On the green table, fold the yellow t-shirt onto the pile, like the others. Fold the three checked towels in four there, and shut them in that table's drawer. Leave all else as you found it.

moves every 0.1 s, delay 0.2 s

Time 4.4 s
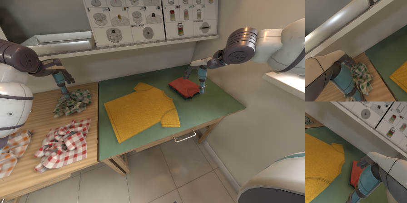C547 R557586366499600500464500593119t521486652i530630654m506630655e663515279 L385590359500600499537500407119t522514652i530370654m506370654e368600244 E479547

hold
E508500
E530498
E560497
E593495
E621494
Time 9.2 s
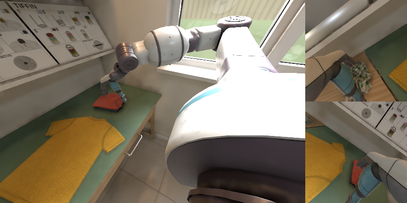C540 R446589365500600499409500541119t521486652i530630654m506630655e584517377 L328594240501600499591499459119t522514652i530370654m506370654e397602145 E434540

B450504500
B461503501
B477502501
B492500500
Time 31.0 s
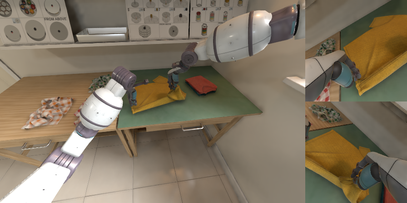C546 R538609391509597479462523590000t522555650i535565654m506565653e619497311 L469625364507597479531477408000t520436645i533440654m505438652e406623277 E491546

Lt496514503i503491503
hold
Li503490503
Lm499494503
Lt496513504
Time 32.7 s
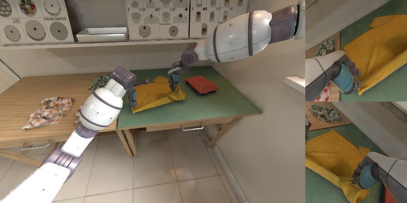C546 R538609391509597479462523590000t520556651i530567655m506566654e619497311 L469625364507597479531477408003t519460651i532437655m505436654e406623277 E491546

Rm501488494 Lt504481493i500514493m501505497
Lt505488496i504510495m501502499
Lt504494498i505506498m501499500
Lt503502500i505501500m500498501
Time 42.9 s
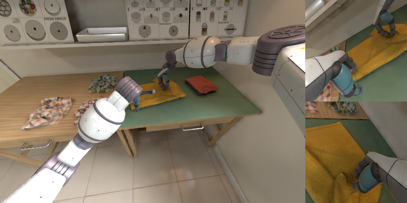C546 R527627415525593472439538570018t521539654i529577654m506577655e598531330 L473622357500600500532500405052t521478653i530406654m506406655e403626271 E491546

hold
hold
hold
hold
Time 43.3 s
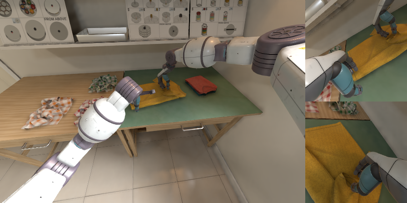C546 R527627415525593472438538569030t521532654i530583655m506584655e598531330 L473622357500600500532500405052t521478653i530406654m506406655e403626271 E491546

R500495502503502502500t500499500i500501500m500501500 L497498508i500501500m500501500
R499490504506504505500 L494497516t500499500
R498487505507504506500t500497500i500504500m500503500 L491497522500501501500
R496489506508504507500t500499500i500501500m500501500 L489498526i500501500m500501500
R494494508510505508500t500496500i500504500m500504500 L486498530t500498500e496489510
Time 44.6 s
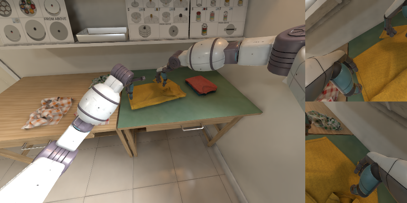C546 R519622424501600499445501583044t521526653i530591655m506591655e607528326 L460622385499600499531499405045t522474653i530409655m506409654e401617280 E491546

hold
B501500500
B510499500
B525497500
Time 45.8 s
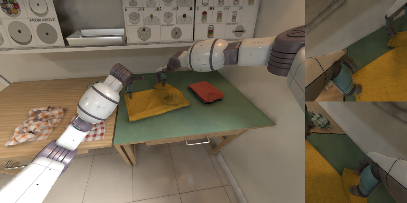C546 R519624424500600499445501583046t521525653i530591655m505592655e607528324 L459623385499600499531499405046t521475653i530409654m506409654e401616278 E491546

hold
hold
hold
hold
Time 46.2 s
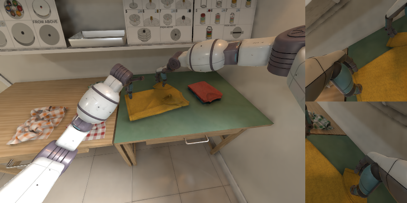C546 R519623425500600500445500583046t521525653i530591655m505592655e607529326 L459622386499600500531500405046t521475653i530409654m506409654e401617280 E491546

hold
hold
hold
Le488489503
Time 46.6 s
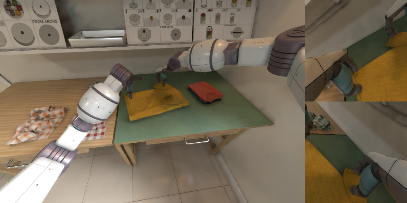C546 R519622425500600500445500583046t521525653i530591655m505592655e607529326 L459622386499600500531500405046t521475653i530409654m506409654e401617280 E491546

Le476477506
Le473472507
L500500500e475471507
Le476470507
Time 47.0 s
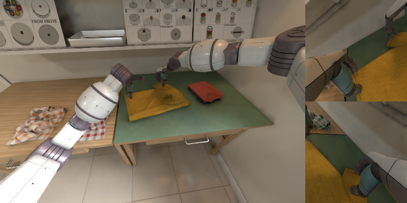C546 R519623425500600500445500583046t521525653i530591655m505592655e607529326 L459622386499600500531500405046t522475653i530409654m506409654e396612281 E491546

Le478469507
Le479468507
Le481468507
Le484471506
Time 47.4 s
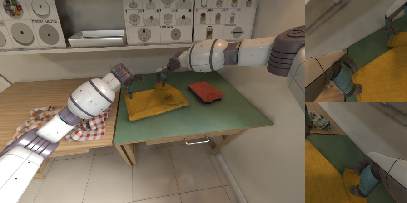C546 R519623425500600500445500583046t521525653i530591655m505592655e607529326 L459622386499600500531501405046t522475653i530409654m506409654e386599285 E491546

hold
hold
hold
L500500500
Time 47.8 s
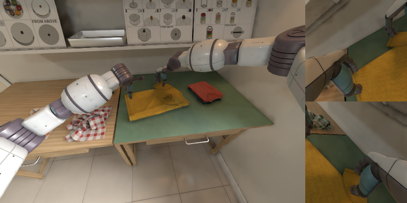C546 R519623425500600500445500583046t521525653i530591655m505592655e607529326 L459622386499600500531501405046t522475653i530409654m506409654e380588287 E491546

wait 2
R498502503 L498502503
R496504507500501500500 L495505506
R494507510500502500500 L493508508
R493508511500502500500 L492509510
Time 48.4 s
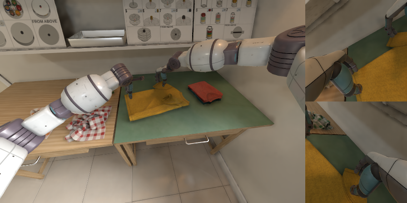C546 R518623425500600500445500583046t521525653i530591655m505592655e607529327 L459622386499600500531500405046t522475653i530409654m506409654e380588287 E491546

R493508511500502500500 L492508511500500499500e499498500
R493507511501502500500 L492508510
R493506509501502500500 L492507508
R495505507500502500500e493508503 L495507506
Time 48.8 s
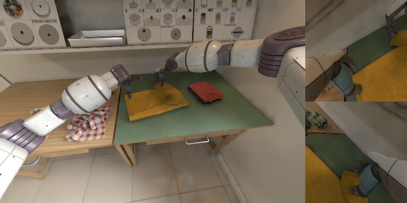C546 R516626430500600499447501585046t521525653i530591655m505592655e602531329 L456626390500600500531500405046t522475653i530409654m506409654e380588287 E491546

R498503504e498508501 L497503504500499500500
R500501502
hold
hold
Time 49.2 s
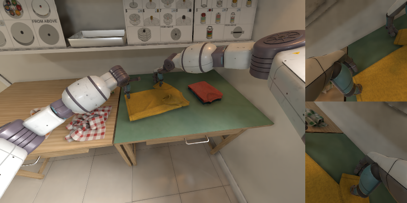C546 R514628433500600499449501586046t521525653i530591655m506592655e598534330 L453628393500600499532499405046t522475653i530409654m506409654e380589287 E491546

hold
hold
R500502500m500499500 L500502502
R500503500i500499500 L501503502t500497500i500502500m500502500
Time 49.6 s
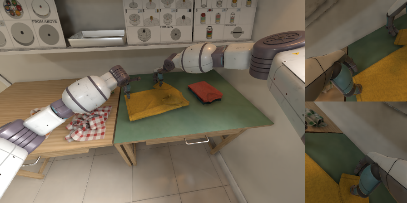C546 R514628433500600500449500586046t521525653i530591655m506592655e598535331 L453628393500600499532499405046t522475653i530409654m506409654e380589287 E491546

R500504500 L502504502t500500501i500501500
R500504499t500501500m500499500 L501504503501500500500t500497500i500504500m500504500
R500504499 L501504503t500497500i500502500m500501500
R500504499 L501504502t500491498i500505499m500503499
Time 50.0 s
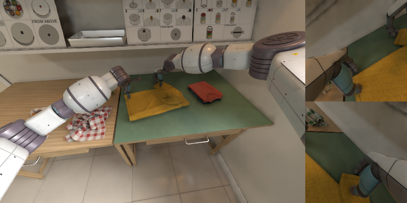C546 R514629433500600500449500586045t521525653i530590655m506591655e598535331 L454629394500600499532499405043t522474653i530410654m506410654e381589287 E491546

Rt501501500 Lt500498500i500501500m500501500
L500502501t500497500i500502500m500502500
Lt500494499i500505499m500503499
Lt500501500i500499500m500501500
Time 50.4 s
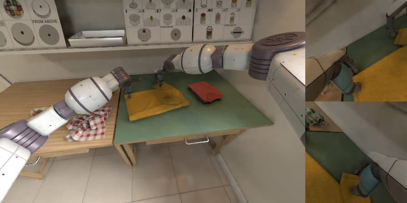C546 R514630433500600500449500586044t520526653i530590655m506590655e598535331 L454631395500600500532500405034t522468652i530414654m506413654e381590287 E491546

Lt500503501i500499501m500499501
Rt502500500m501499500 L499502500i500497501m500498501
Ri500499500 L499503500
L500503501t500501500
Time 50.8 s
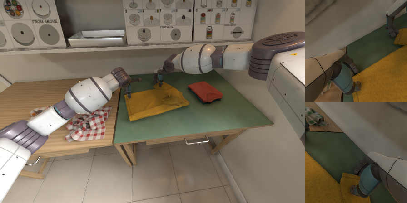C546 R514629433500600500449500586044t521526653i530590655m506590655e598535331 L454631395500600500532500405033t522468653i530414654m506414654e381590287 E491546

R501503500 L500503501
Rt502501500 L500504500
R500504500m499500500
hold
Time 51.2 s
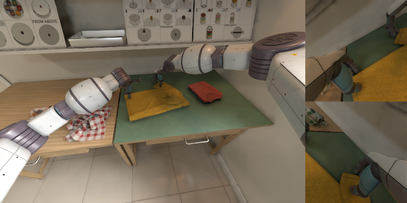C546 R514630433500600500449500586044t521526653i530590655m506590655e598535331 L454631395500600500532500405037t521471653i530414654m506413655e381590287 E491546

Rt501502500i500498500m499498500 Lt500499500i500501500m500502500
R500504499t501503500m500499500 Lt500498500m500501500
R501504498t501509499i500494499m500497499 L501503499t500493499i500504499m500502499
R501504498t501515497i500489498m500495499 L501503498t500497500i500502500m500503500
R502504498t502516497i500488498m500494499 L501503498t500499500i500501500m500501500
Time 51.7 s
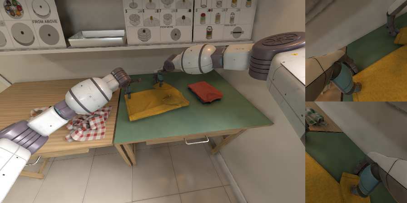C546 R514630433500600500449500586042t521527653i530590655m506589655e598535331 L454632395500600500532500405035t521470653i530414654m506414655e381590287 E491546

R501503498t502514497i500492498m500495499 L500503499t501495499i500503500m500502500
R501502498t501510498i500495499m500495499 L500504499t501488498i500508499m500504499
R501503498t500507498i500496499m500495499 L500504498t502485496i500510497m500505498
R502503498i500496500 L500503498t502485497i500508498m500505499
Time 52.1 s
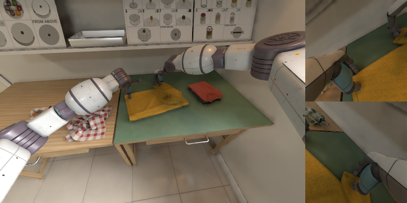C546 R514630432500600500449500586018t523542650i530578652m506583653e599535330 L454632394500600500532500405029t521466653i530418654m506416654e381591287 E491546

R502503498t500504500i500496500m500496500 L501503498t501489497i500505499m500504499
R502503498t500503500 L501502498m500503500
R502503497500500500500t500504500i500496499m500497500 L501502498t500496500i500503500m500503500
R503504497t500504499i500494499m500497500 L501502499t500497500m500503500
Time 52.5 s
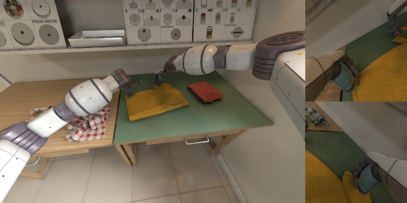C546 R515630431500600500449500586009t523547649i530574653m506578653e600534330 L455632393500600500532500405007t522452650i530427652m506422653e381591286 E491546

R503504497m500497500 L501503498t500496499i500504499m500503499
R502503498t500503500m500497500 L501503498t500496499i500504499m500504499
R502503497t500503500i500496499m500497500 L501503498i500505499
R502504497t500503500i500495499m500497500 L501503498m500503500
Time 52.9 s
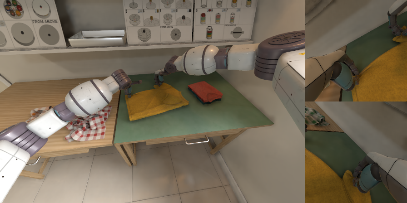C546 R516630430499600501449499586003t523551649i530572653m506575653e601534330 L455632392500600501532500405001t522448649i530428652m506425652e381591286 E491546

Rt500504499i500494498m500497499 Lt500497499
Ri500493498m500497499 Lt500496499m500502500
R501504499t500504499i500492498 Li500506498
Lm500502500
Rm501498500 Lt500496499i500507498
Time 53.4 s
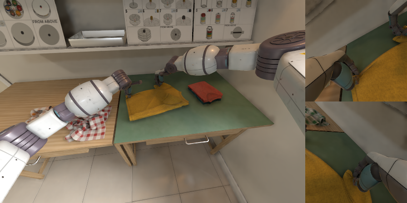C546 R516630429499600501449499586000t523553650i530572653m506571652e602534329 L455632392500600501532501405000t522448649i530428653m506429652e381592286 E491546

R501504499t500505499
Ri500492498m500498500 Lt500495499m500502500
Rm500498500
Rt500506498i499491497m500497499
Ri499490497 Lt500495498i499508498m500503499
R501503499t500507498
R502498498501500500500 L501502499500501500500t500494498
R502491496502501500500m500498500 L501500498501501501500i500508497
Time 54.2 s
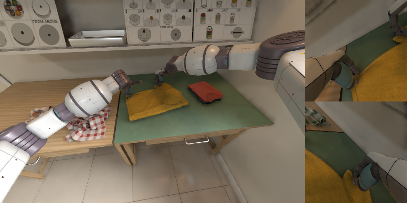C546 R516630429499600501449499586000t522553650i529571654m506569653e602534329 L455632392500600501532501405000t523447650i530429653m506430653e381592286 E491546

R502485495503502501500t501508497i500490497m500497500 L502498497502500501500
R502482495503502502500 L502496497502500501500i500509497
R502483494503502502500t501509497 L502495497502500501500
R502484493503502501500i500490497m500497499 L502495497502500501500
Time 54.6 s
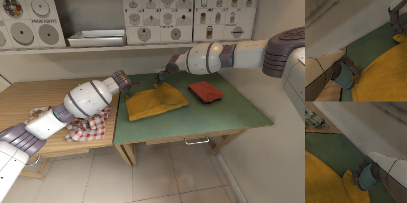C546 R517626427498600504451496587000t522552651i529570654m506568653e605531327 L456631391500600503532503405000t522448650i530429653m505431653e380592285 E491546

R503486492503503501500 L502496497503500501500
R503485491503503502500t501510497 L502496496503500501500t501492498m501502500
R504486488503503502500t501511496 L502496495503500502500
R505487486504503502500 L502495495503500502500
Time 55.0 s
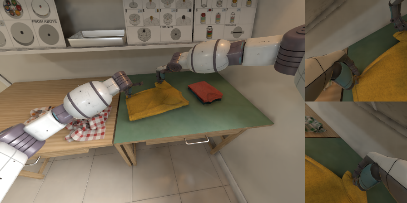C546 R518619424496600509455490589000t522551651i530568654m506567653e610527324 L456629389498600507531507405000t521448650i530431653m506431653e379592284 E491546

R506487483504504502500i499491496m500497499 L503495494504500501500t502492497i500508498m500503499
R507488480504504502500 L503496493504500501500
R508488478504504502500 L503496491504500502500t502491497i499509497
R508489476505504502500e525508483 L503496491505500502500m500503499
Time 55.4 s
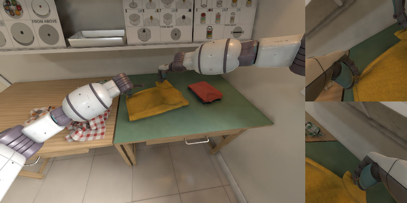C546 R520613418494599515460484590000t522553651i530566653m506567653e618526320 L457627387496599513531513406000t521448651i530431654m506432653e378592283 E491546

R509491475505505502500e523511484 L504497491505500502500
R509494474505505502500i500493498e523510483 L504499491505500502500i500509497
R509498475504505502500 L504500491505500502500
R509501475505505501500e514505488 L503500491505500502500
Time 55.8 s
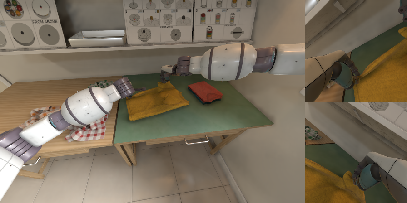C546 R523609408492597523467476591000t521553651i529566653m506567653e629529313 L459626384493598520531521407000t521448651i529431654m506432653e377593281 E491546

R508505475505505501500e511502490 L503502491505500502500
R508507475505506501500e510504491 L503503491505500502500
R508507476504506501500e509503492 L503502492506500502500m500503499e497502495
R508510477504506501500e506502494 L503503491506500502500t502490497
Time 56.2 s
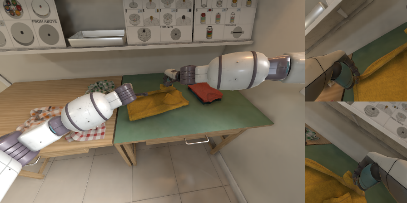C546 R527609397492595531475468591000t521553651i530566654m506567653e636531307 L460625380490596528530529409000t521448651i530431654m506433653e376595279 E491546

R507510480505505501500e504502496 L502501492505500502500
R506513480505505501500e502505498 L503504492504500501500i499509497
R505512483504506501500e500501501 L502504492505500501500t502489496
R504510486504506500500e496502504 L502502493505500502500
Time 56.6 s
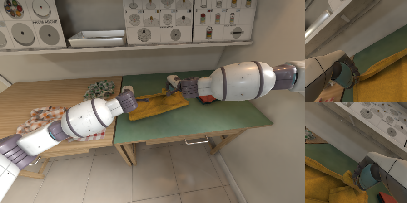C546 R530614388493592539483461590000t521553651i530566654m506567653e639533304 L461627377488593535529537412000t521448651i530431654m506433654e375597277 E491546

R503512487504505500500e493503506 L502504492505500502500i499510496m500504498
R503513489504505500500e492499508 L502503494505500502500
R503514490504505500500e490503509 L501506493505500502500
R502514491504505500500e489504510 L500505494505500501500
